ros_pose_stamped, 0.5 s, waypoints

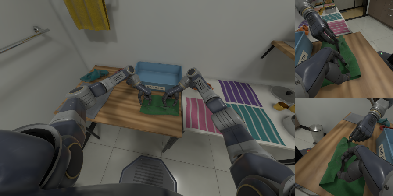R 509 -70 62, -46 -2 -89, -4 100 0, 38, tips 15 21 124, 24 74 125, 6 73 125, -10 40 66, -21 39 60. L 494 99 54, -46 -4 -89, -8 100 0, 23, tips 15 -21 124, 15 -73 126, 6 -43 74, -10 -40 66, -21 -39 59. Base. Head 10 52. Camera 109 13 618, 60 11 -79, 17 -98 0
right_pose: {position: {x: 0.5088, y: -0.0702, z: 0.0616}, orientation: {x: 0.018, y: -0.971, z: 0.004, w: 0.237}}
right_gripper: {position: 0.0379}
right_thumb: {thumb_x: 0.0146, thumb_y: 0.0206, thumb_z: 0.1245}
right_index: {index_x: 0.0235, index_y: 0.0736, index_z: 0.1253}
right_middle: {middle_x: 0.0064, middle_y: 0.0734, middle_z: 0.1253}
right_ring: {ring_x: -0.0099, ring_y: 0.0399, ring_z: 0.0661}
right_little: {little_x: -0.0215, little_y: 0.0391, little_z: 0.0596}
left_pose: {position: {x: 0.4937, y: 0.0993, z: 0.0538}, orientation: {x: 0.038, y: -0.970, z: 0.009, w: 0.239}}
left_gripper: {position: 0.0226}
left_thumb: {thumb_x: 0.0146, thumb_y: -0.0206, thumb_z: 0.1244}
left_index: {index_x: 0.0152, index_y: -0.0731, index_z: 0.1256}
left_middle: {middle_x: 0.0061, middle_y: -0.0435, middle_z: 0.0742}
left_ring: {ring_x: -0.0101, ring_y: -0.0400, ring_z: 0.0661}
left_little: {little_x: -0.0212, little_y: -0.0391, little_z: 0.0593}
base: {forward: 0.0000, left: 0.0000, turn_left: 0.000}
head: {pan: 0.176, tilt: 0.906}

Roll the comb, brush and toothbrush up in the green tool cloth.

right_pose: {position: {x: 0.5155, y: -0.0735, z: 0.0804}, orientation: {x: 0.020, y: -0.985, z: 0.002, w: 0.173}}
right_gripper: {position: 0.0402}
right_thumb: {thumb_x: 0.0146, thumb_y: 0.0192, thumb_z: 0.1245}
right_index: {index_x: 0.0235, index_y: 0.0745, index_z: 0.1253}
right_middle: {middle_x: 0.0064, middle_y: 0.0736, middle_z: 0.1252}
right_ring: {ring_x: -0.0099, ring_y: 0.0408, ring_z: 0.0655}
right_little: {little_x: -0.0210, little_y: 0.0391, little_z: 0.0595}
left_pose: {position: {x: 0.5019, y: 0.1028, z: 0.0742}, orientation: {x: 0.039, y: -0.984, z: 0.006, w: 0.176}}
left_gripper: {position: 0.0248}
left_thumb: {thumb_x: 0.0156, thumb_y: -0.0191, thumb_z: 0.1244}
left_index: {index_x: 0.0152, index_y: -0.0747, index_z: 0.1256}
left_middle: {middle_x: 0.0065, middle_y: -0.0434, middle_z: 0.0740}
left_ring: {ring_x: -0.0102, ring_y: -0.0402, ring_z: 0.0656}
left_little: {little_x: -0.0209, little_y: -0.0392, little_z: 0.0593}
base: {forward: 0.0000, left: 0.0001, turn_left: 0.000}
head: {pan: 0.178, tilt: 0.904}
